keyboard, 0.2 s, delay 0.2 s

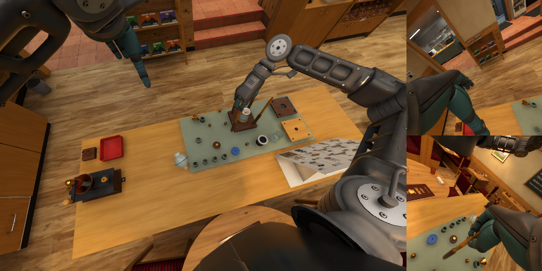R 165 483 336, -2 100 -1, -75 -3 -66, 4, tips 16 36 124, 23 56 125, 6 55 125, -10 42 56. L -158 235 280, 0 100 0, 52 0 -86, 96, tips 15 12 123, 21 -106 124, 4 -106 125, -13 -107 122. Head -31 67. Camera 798, 0 92 39, 100 0 0

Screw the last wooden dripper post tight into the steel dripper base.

R> d13 f11 w12 q1 x4
